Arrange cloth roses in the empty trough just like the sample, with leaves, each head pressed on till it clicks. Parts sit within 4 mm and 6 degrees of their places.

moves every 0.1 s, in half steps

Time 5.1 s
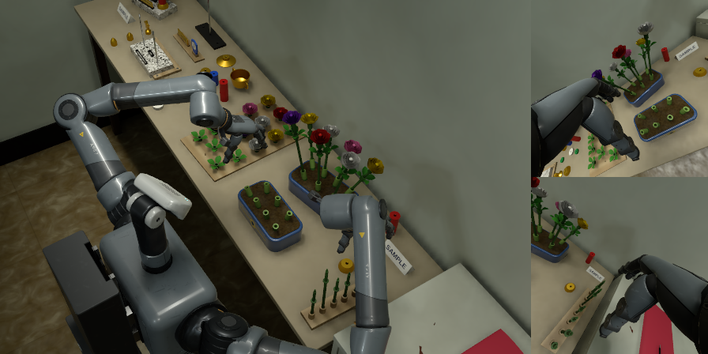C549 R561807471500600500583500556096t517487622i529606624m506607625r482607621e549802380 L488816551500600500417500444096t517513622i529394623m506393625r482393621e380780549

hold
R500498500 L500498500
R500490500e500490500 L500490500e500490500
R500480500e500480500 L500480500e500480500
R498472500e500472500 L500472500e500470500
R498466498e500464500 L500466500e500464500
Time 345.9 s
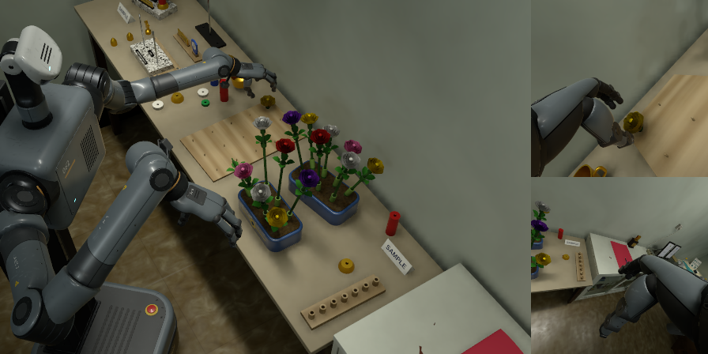C549 R472767449500600500598500480096t517487622i529606623m506607625r482607621e399762393 L501868673532595508408533479061t517492624i527415625m506415625r487460567e389827617

L504506498500492500500
L508514497500484500500
L509520495500480500500
L509522495500480500500
L512530499500486500500
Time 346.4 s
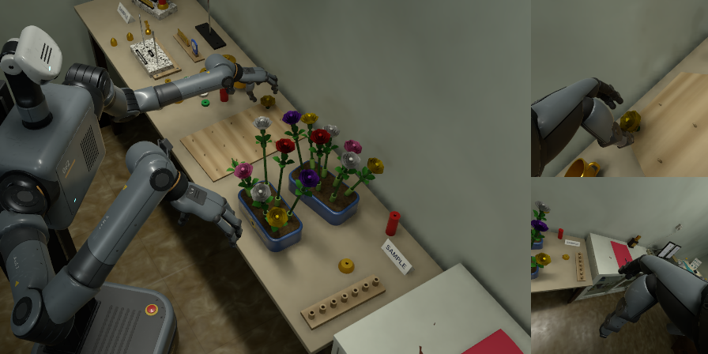C549 R472767449500600500598500480096t517487622i529606623m506607625r482607621e399762393 L503872673531595511411533467061t517492624i527415625m506415625r487460567e392831611

L512538503500492500500
L513538505
L511534505
L504520504
hold
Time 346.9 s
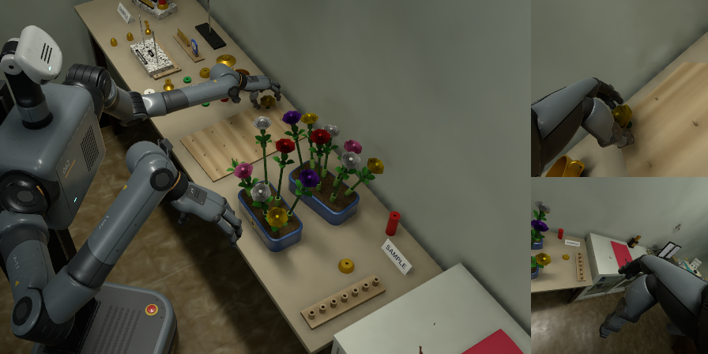C549 R473767449500600500598500480096t517487622i529606623m506607625r482607621e399762393 L506881674530595512413532464061t517492624i527415625m506415625r487460567e398832609

hold
hold
L500500500
Lt500496500i500504500m500505500
hold
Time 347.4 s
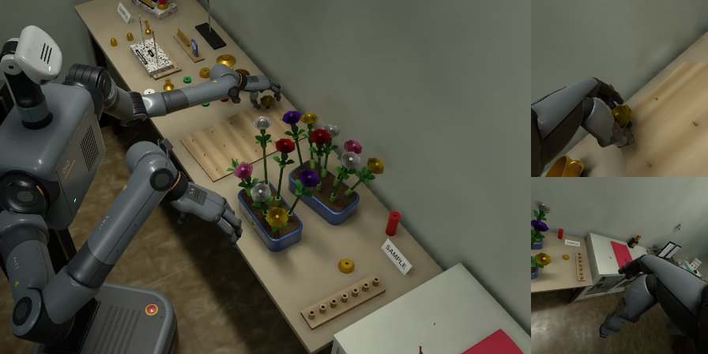C549 R472767449500600500598500480096t517487622i529606623m506607625r482607621e399762393 L506881674530595512413533464057t517490624i527417625m506417625r487460567e398832609

Lt500496500i500504500m500505500
Lt500496500i500505500m500505500
Lt500496500i500505500m500506500
Lt500496500i500505500m500501500
Lt500496500i500499500
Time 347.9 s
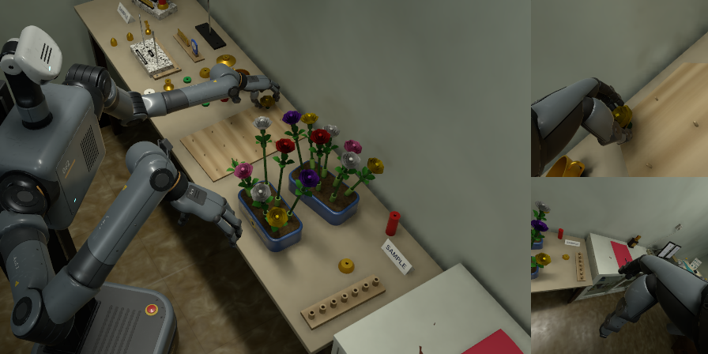C549 R472767449500600500598500480096t517487622i529606623m506607625r482607621e399762393 L506880674530595512413533464046t517485624i526422625m506421625r487460567e398832609

Lt500496500i500499500
Lt500496500
Lt500496500
Lt500500499i500501500m500501500
Lt501491498i500506499m500506498r500500499
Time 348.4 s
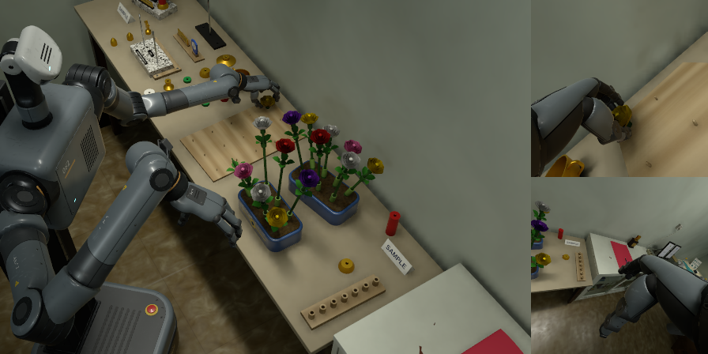C549 R472767449500600500598500480096t517487622i529606623m506607625r482607621e399762393 L506881674530595512413533464045t517481624i527421625m506420625r487460567e398832609

Lt501481496i499511498m500511497r500500497
Lt502475494i499514498m500514496
Lr500500497
Lt502476494i499513498m500514497r500500497
Li499513498r500500497
